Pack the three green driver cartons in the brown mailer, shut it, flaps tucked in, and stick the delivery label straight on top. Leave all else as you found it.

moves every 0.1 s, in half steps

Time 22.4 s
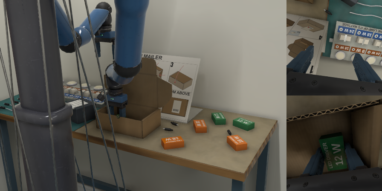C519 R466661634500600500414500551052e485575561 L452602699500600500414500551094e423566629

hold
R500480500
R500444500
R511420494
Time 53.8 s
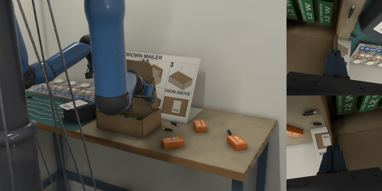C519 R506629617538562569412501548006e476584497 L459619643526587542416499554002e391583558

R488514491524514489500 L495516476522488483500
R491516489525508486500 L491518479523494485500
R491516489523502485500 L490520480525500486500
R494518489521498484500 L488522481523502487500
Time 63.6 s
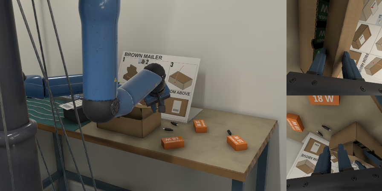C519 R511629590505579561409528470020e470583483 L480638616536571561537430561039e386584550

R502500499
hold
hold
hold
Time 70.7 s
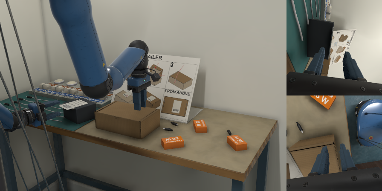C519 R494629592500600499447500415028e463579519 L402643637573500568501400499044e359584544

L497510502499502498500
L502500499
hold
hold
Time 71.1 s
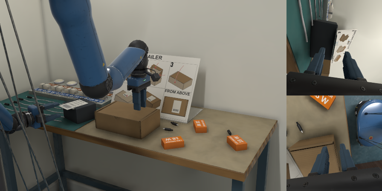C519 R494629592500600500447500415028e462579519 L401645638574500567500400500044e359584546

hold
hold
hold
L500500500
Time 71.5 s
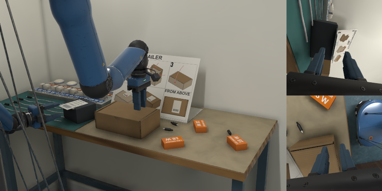C519 R494629592500600499447500415028e463579519 L401645638574500567500400500044e359584546

hold
hold
L514498514499500498482
L528498529
L532500534
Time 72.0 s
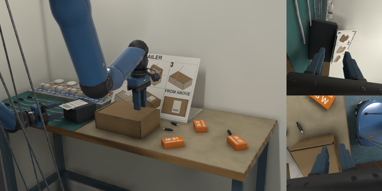C519 R494629592500600500447500415028e463579519 L405644641574500567499400500042e359584550

L528500529
L517498518
hold
hold
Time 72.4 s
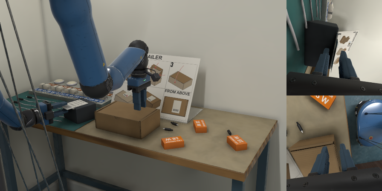C519 R494629592500600499447500415028e463579519 L409644645574500567500400500026e359584554

L500500497
hold
L500500500
hold
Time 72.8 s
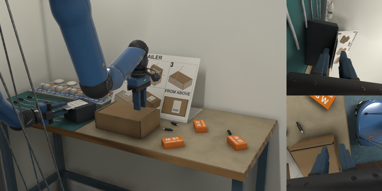C519 R494629592500600500447500415028e463579519 L409645645574500567500400500026e359584554

hold
hold
hold
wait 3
L499498498500500500474
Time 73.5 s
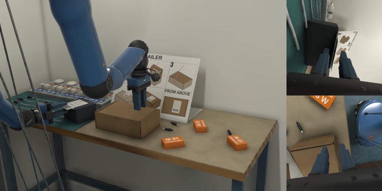C519 R494629592500600499447500415028e463579519 L409644645574500567500400500026e359584554

hold
hold
L500500500
hold
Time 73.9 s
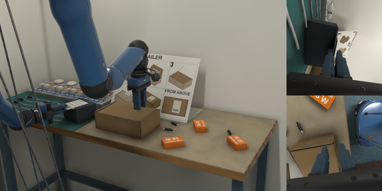C519 R494629592500600500447500415028e463579519 L408644645574500567500400500001e359584553

hold
hold
hold
L499484498
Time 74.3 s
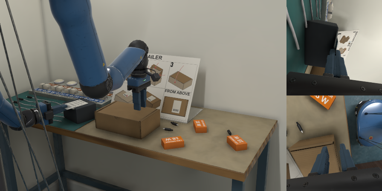C519 R494629592500600500447500415028e463579519 L408644645574500567500400500000e359584553

L496454498
L504436492498498501500
L522434483498496501500
L544448475500494500500
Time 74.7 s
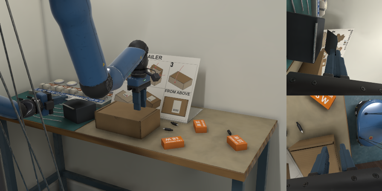C519 R494629592500600499447500415028e463579519 L412631642573501569501400501000e358584540

L563472470500490500500
L569492471498490501500
L563500476498492501500
L552502479498494501500
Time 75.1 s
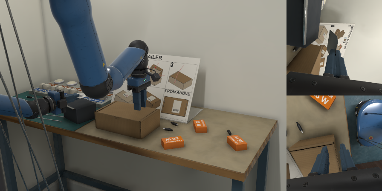C519 R494629592500600499447500415028e463579519 L426629636568503574502400502000e352583536

L546500481498494501500
L543498481498496501500
L542500482498496501500
L542500482498496501500
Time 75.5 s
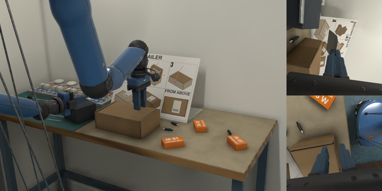C519 R494629592500600500447500415028e463579519 L435629632565504576503400504000e350583539

L545500482498496501500
L551498480498494501500
L558498477498494501500
L568500474498494501500
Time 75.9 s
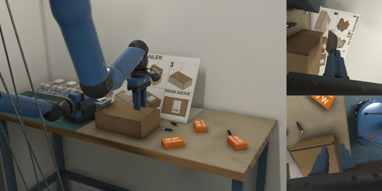C519 R494629592500600499447500415028e463579519 L445629628562506578503400505000e353584544

L579500468498492501500
L587500464497492502500
L591500463497492502500
L593500462497492502500
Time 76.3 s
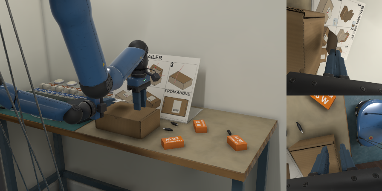C519 R494629592500600499447500415028e462579519 L467629619556508582504400506000e366584550

L593500462497492502500
L570498472
L531498488
hold
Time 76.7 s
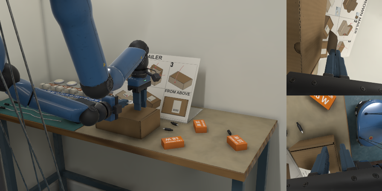C519 R494629592500600500447500415028e463579519 L479629614554509584505400508000e380581552

L497498500499500498500
hold
hold
R498500542 L501516502495498504500
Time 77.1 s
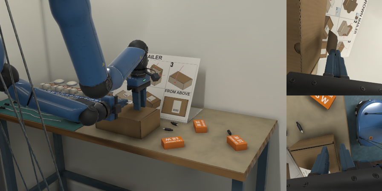C519 R494629593500600499446499416028e462579519 L478630614553510584505400508000e380581552

R493500585 L501532502491498507500
R491498601502500499500 L501534502491500507500
R490500600 L500530503492500506500
R484506592 L498526501491500505500
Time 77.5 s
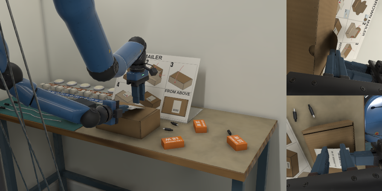C519 R492629615501600500447500415028e466570537 L478637614552518584510402515000e383581553

R477518580 L499522498492500503500
R469534558503500500500 L499512498
R466544535 L500502500498500501500
R477530513
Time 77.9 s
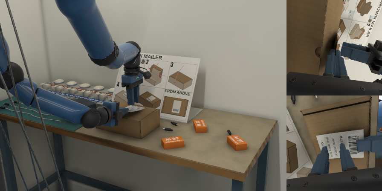C519 R485637626500600500447500415028e466561550 L478639614552521583511402518000e384580553

R492510503 L499500498
hold
hold
R500516500 L500498500500500500512
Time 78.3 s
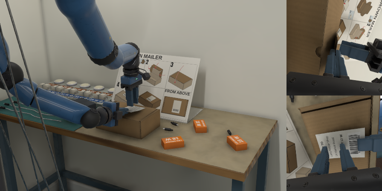C519 R485638626500600501447501415028e466561550 L478639614552521583511402518000e384580553

R500534500
R500534500 L500500500
R500524500
L500492497
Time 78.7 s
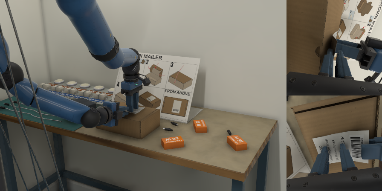C519 R485643626500600500447500415028e466558553 L478639614552522583511402518012e384580553

R500508500 L495496491
R500508500505500496500 L487496480
R500508500506500495500 L482492474502500499500
L474486477501500494500
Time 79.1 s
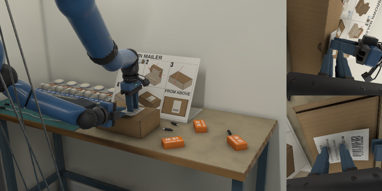C519 R485643627503600504447505416028e465560551 L475637609552520583510402518012e379582551

R499504498502500499500 L468478485501498489500
R499492498 L454472500502496486500
R496480495 L444470516502494483500
R488478482 L434474529503492482500
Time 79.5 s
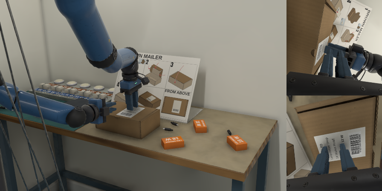C519 R485641626503600504447505416028e465563548 L464632611551514585499402517012e367584549

R479488463 L431478535503490482500
R476500460 L427480537502486483500
R482510468 L433482535502486486500
R492520483 L459488522501492492500
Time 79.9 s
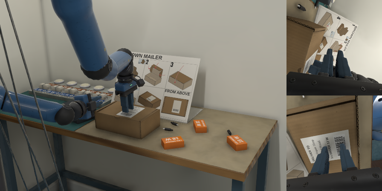C519 R480641618503600505447505416028e461570539 L450627619544508589486402516012e357584548

R498526497
R500516500
R500506500
hold
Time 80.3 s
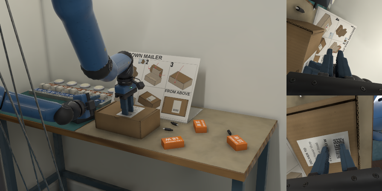C519 R480644618503600504447505416028e461569539 L449627619544508589485402515012e356584547

hold
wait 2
L501502504
hold
hold
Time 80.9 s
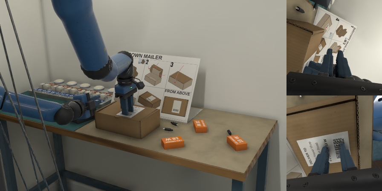C519 R480644618503600504447505416028e461569539 L449627619544508589485402515012e357584547

hold
R502472499500500500532 L476492511501498494540
R506440495 L453482522501498489540
R526434482 L445476524500498487540
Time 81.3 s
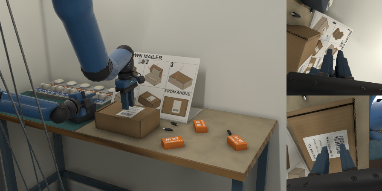C519 R481636618503600504447505415028e461571538 L443625623544505590480403515012e353584546

R547450460 L443476522500496487540
R563468445 L443476522498496488540
R572480440 L449478523500496490531
R575486440 L470486514501496494500
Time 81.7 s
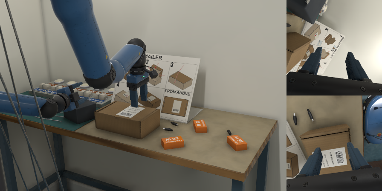C519 R495629606503600504447505416060e464574530 L431620628541502591472405515060e345583541

R575486440
R574486442 L498500501
R567488446
R541492465
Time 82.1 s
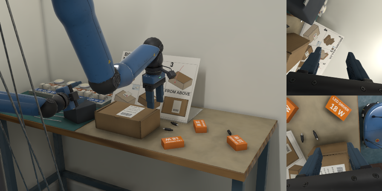C519 R510626593502600504447505416060e468577523 L431620628541502591472405515060e345582540

hold
hold
hold
hold
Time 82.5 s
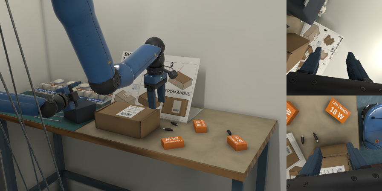C519 R511626593503600504447505415060e469577522 L431620628541502591472405515060e345582540

hold
hold
L500498497
hold
hold
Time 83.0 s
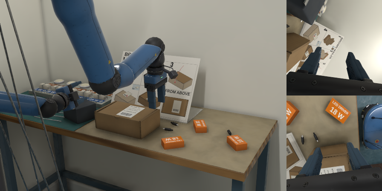C519 R511626593503600504447505416060e469577522 L431620628541502591472405515060e344582540

hold
hold
hold
hold
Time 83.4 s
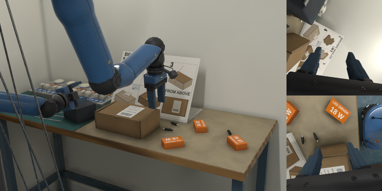C519 R511626593503600504447505416060e469577522 L431620628541502591472405515060e344582540

hold
hold
hold
hold
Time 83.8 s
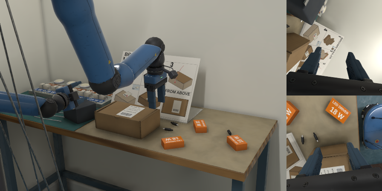C519 R511626593503600504447505416060e469577522 L431620628541502591472405515060e344582540

done
